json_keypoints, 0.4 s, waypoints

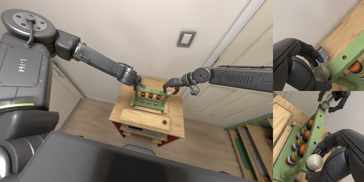R 483 -117 1010, 0 -2 -100, 26 97 -2, 35, tips 12 16 104, 20 63 105, 6 64 105, -9 35 51, -18 34 46. L 484 90 1011, -1 1 -100, -99 12 1, 36, tips 13 -15 104, 20 -64 106, 5 -64 105, -9 -35 51, -18 -33 46. Base. Head 12 54. Camera 126 15 1467, 57 12 -81, 21 -98 0
{"right": {"points": [483.2, -115.3, 1129.5, 475.5, -144.0, 1010.0, 489.8, -90.5, 1009.1], "thumb": [12.4, 15.8, 104.5], "index": [19.6, 63.4, 105.5], "middle": [5.7, 64.2, 104.9], "ring": [-8.5, 34.7, 50.7], "little": [-18.4, 33.6, 46.1]}, "left": {"points": [485.0, 89.2, 1131.2, 456.3, 93.3, 1011.5, 511.8, 86.7, 1011.0], "thumb": [12.9, -15.3, 104.3], "index": [20.3, -64.1, 105.8], "middle": [5.2, -63.5, 105.2], "ring": [-8.8, -34.5, 50.6], "little": [-18.3, -33.2, 46.2]}, "base": [0.0, 0.0, 0.000], "head": [0.210, 0.944]}

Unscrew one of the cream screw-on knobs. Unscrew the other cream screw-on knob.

{"right": {"points": [481.5, -114.4, 1131.2, 462.3, -135.8, 1011.4, 499.7, -93.7, 1011.1], "thumb": [12.5, 15.0, 104.5], "index": [19.4, 63.5, 105.4], "middle": [5.7, 64.1, 104.8], "ring": [-8.5, 34.2, 54.3], "little": [-17.6, 33.7, 49.0]}, "left": {"points": [485.6, 92.8, 1130.9, 462.3, 108.4, 1010.9, 509.0, 77.2, 1010.9], "thumb": [13.0, -14.9, 104.3], "index": [20.3, -64.3, 105.7], "middle": [5.5, -63.8, 105.2], "ring": [-8.8, -34.4, 54.9], "little": [-17.7, -32.7, 49.6]}, "base": [0.0, -0.2, 0.000]}
